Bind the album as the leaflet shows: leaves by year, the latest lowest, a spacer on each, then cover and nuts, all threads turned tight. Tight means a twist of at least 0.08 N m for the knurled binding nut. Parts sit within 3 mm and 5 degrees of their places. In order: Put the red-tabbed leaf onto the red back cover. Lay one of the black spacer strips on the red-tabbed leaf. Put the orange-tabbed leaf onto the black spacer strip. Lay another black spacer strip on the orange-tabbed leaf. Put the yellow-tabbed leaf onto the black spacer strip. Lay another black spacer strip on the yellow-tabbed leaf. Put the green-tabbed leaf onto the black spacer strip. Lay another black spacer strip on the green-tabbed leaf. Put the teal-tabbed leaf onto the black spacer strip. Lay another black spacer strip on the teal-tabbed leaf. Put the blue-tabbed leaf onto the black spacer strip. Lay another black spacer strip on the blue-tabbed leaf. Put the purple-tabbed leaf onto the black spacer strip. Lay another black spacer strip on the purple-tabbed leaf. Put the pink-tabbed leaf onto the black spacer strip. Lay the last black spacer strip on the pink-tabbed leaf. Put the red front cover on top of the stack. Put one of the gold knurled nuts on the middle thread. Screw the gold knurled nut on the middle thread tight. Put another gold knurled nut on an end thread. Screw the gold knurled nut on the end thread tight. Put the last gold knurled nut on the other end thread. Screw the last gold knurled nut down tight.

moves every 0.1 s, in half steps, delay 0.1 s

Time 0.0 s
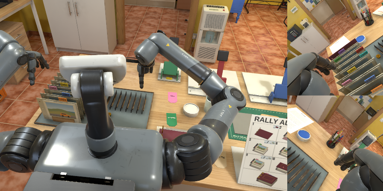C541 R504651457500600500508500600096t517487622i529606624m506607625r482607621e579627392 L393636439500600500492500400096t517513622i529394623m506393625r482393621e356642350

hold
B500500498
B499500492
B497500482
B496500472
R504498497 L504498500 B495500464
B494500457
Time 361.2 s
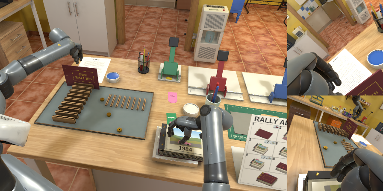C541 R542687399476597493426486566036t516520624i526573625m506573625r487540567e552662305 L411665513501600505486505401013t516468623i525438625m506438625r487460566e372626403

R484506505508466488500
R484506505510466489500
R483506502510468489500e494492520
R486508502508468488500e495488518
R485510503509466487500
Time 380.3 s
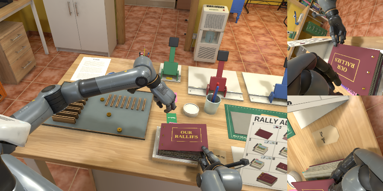C541 R571691387473505596521598501000t516540623i524553624m506553624r486542557e557642255 L526665424512594531417492555013t517468624i525438625m506439624r487460566e421639402

hold
R498496499t503516494i499491496m500492496 Lt500505500i500495500m500495501
R498494499t499500500i500499500m500499500 L498500499t500510500i501490500m500489501
R498494499t500499500i500501500m500501500 L487506503498498499500t500511500i501490500m500489500
R498494499t500499500i500502500m500502500 L470516505494494499500
R497496501491502500500t500499499i500502499m500502499 L447532507487486500500
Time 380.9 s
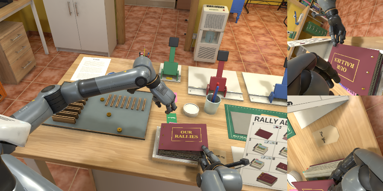C541 R571690387473504596521598501000t516537624i524554625m506554625r486542557e557641255 L525665424512595530416493554030t517476624i526430625m506430625r487460566e420639402

R497496501479502501500t500498500i500503500m500502500 L427544510482480500500i500499500
R496498498470504501500t500495500i501506500m500507500r500499504 L418552512480478499500
R496500494467504499500r500499505 L413556512480476499500
R495506484473502500500m500504500r500499505 L410556510481472502500e405530501
R493510474482502500500i500501500r500499506 L409552512483472502500
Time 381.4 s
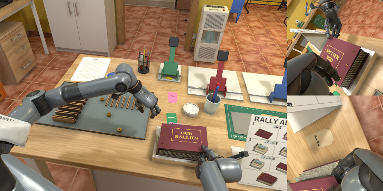C541 R570690386476523594520596482011t516533623i525561625m506561624r487541560e558640258 L506677426508598518408500539036t517480624i526427625m506427624r487460566e400650405

R493510470r500499505 L408548513483472502500
R496506473496500498500t500497500i500503500m500503500 L409548516484472505500
R497492476t500491500i501509500m500508500 L415552517484474505500
R497478476i501508500r500500501 L429556515487478504500
R496452478499496497500i500504500m500505500 L454550510492486503500
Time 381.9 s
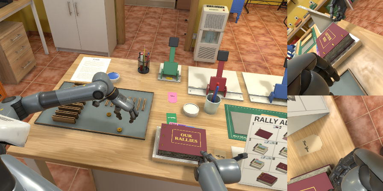C541 R569692379477531592521594473020t516529623i525566625m506565624r487540566e557634255 L481691429502600504401501513036t517480624i526427625m506427624r487460566e376655402

R497434480499490493500 L479536502496494503500
R497444487496480487500 L494518499
R497468496494472481500 L500506500
R499482502496470478500 L502502501500500500500
R499490502496470478500
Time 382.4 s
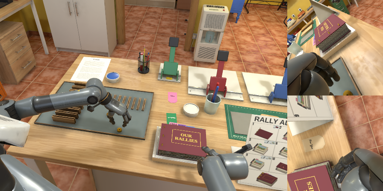C541 R567679375468536588533591474030t516523623i526570625m506570625r487540567e555623252 L475699430500600500400500507036t517480624i526427625m506427624r487460566e371658400

R497492501496470478500
R496496503496472478500
R495498504494472477500
R498498504494470477500
R496498503496470478500
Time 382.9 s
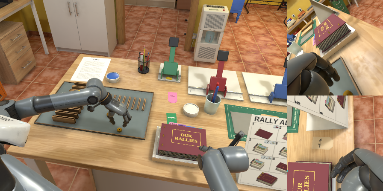C541 R566678375455549575558580483030t516523623i526570625m506570625r487540567e556626254 L475699430500600500400500507036t517480624i526427625m506427624r487460566e371658400

R495498504496470478500
R493496505496472478500
R493496505496472478500
R494496504494470477500
R493496505494470477500
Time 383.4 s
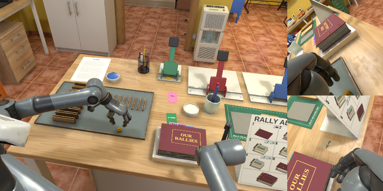C541 R565678375448563558576564498030t516523623i526570625m506570625r487540567e557629257 L475699430500600500400500507036t517480624i526427625m506427624r487460566e371658400

R493494505496472478500
R490494506496472478500
R490492506496470478500
R488492505496470478500
R487492507496472478500e503500511
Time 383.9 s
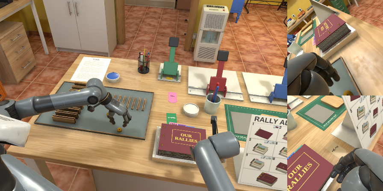C541 R563677376450577540586547518030t516523623i526570625m506570625r487540567e559632260 L475699430500600500400500507036t517480624i526427625m506427624r487460566e371658400

R485492508494472477500e504500513
R484490510494472477500
R481488511494470477500
R477490513496470478500
R475490514496472478500
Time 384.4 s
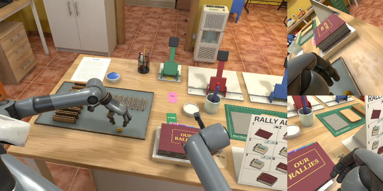C541 R559675378458587525587531538030t516523623i526570625m506570625r487540567e560633265 L475699430500600500400500507036t517480624i526427625m506427624r487460566e371658400

R470490514496472478500
R467490517496470478500
R466492518494470477500
R465492520494472477500
R462490521496472478500
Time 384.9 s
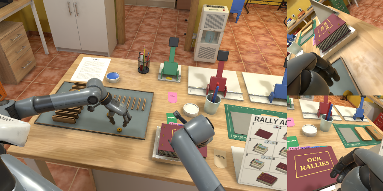C541 R551672382475596509577514562030t516523623i526570625m506570625r487540567e561636272 L475699430500600500400500507036t517480624i526427625m506427624r487460566e371658400

R460490522496472478500
R458492521494472477500
R460494520496474478500
R469496516497480485500
R479496510498488490500
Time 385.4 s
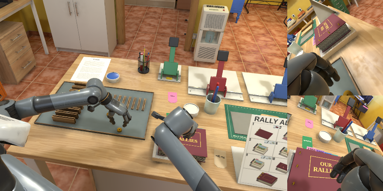C541 R541670387496600501560502580030t516523623i526570625m506570625r487540567e562639283 L475699430500600500400500507036t517480624i526427625m506427624r487460566e371658400

R491498504500494496500
R497500501
hold
hold
L498510499
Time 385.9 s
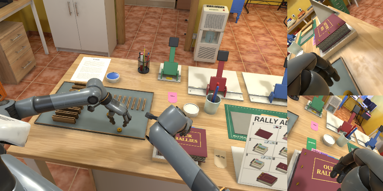C541 R539670389500600500556500583030t516523623i526570625m506570625r487540567e561639285 L475699430500600500400500507036t517480624i526427625m506427624r487460566e371658400

L497522496
L496538494
L498546495
L499542497
L498528499
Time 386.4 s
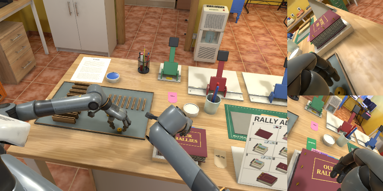C541 R539670389500600500556500583030t516523623i526570625m506570625r487540567e561639285 L474708429500600500400500507036t517480624i526427625m506427624r487460566e370661398

L499514497
hold
hold
L500500500t500495500i500504500m500503500
Lt500493500i499506500m500505500
hold
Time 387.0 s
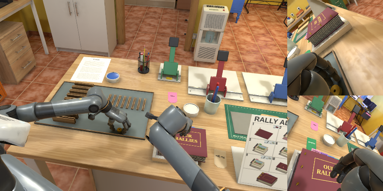C541 R539670389500600500556500583030t516523623i526570625m506570625r487540567e561639285 L474711429500600500400500507035t517479624i526428625m506428624r487460566e370662398

Lt500494500i499506500m500505500
Lt500495500i499506500m500505500
Lt500495500i499506500m500505500
Li499507500m500501500
Lt500496499i500503499m500501499
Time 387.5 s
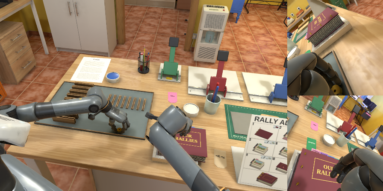C541 R539670389500600500556500583030t516523623i526570625m506570625r487540567e561639285 L474711429500600500400500507018t517470624i525437625m506435625r487460566e370662398

Lt501490497i500504498m500504498r500500499
Lt501487496i500505498m500506498r500500497
hold
Lm500507498r500500497
Li500506498r500500497
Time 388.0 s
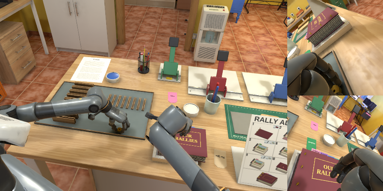C541 R539670389500600500556500583030t516523623i526570625m506570625r487540567e561639285 L474711429500600500400500507015t517468624i525439625m506435625r487460564e370662398

Lr500500497
hold
L500498500r500500497
L503486499
L506470496
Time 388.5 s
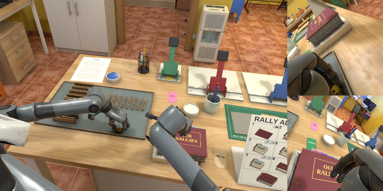C541 R539670389500600500556500583030t516523623i526570625m506570625r487540567e561639285 L474711429500600500400500507015t517468624i525439624m506435625r487460560e370662398

L525452490r500499498
L548442482498502499500
L570450473
L584466467498504499500r500498499e567490519
L591474463501504498500
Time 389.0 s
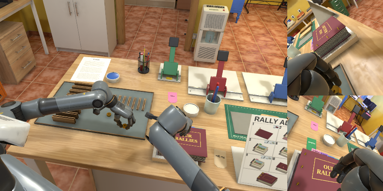C541 R539670389500600500556500583030t516523623i526570625m506570625r487540567e561639285 L484699425500600499400501508015t517468624i525439624m506435625r487459557e377660401

L590472465501504498500t502488497
L587466466503504499500t502486496m500507497
L587462466504504500500t502485495i500506498m500508497
L585456470503504499500t502484495i499507498m500509497
L582456472502504501500
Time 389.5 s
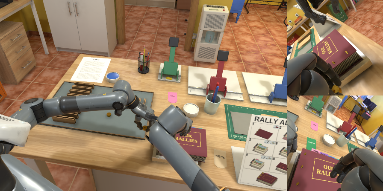C541 R539670389500600500556500583030t516523623i526570625m506570625r487540567e561639285 L508691416501600500401501512014t517468624i525439624m506435624r486457556e400657404

L574466475502504501500
L562482476t501487496i500506498m500508497
L541504485t501485495i499507497m500509496
L524520492501502498500t501487496i500506498m500508497
L508522497t501489497i500505499m500507497
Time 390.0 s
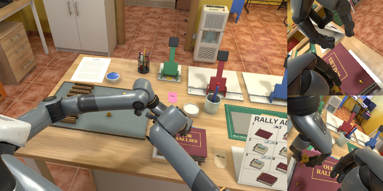C541 R539670389500600500556500583030t516523623i526570625m506570625r487540567e561639285 L527685410500600500401500514014t517468623i525440624m506435625r486457556e418652401

L500516500500500500500i500504499
hold
L501502498t501489497
hold
hold
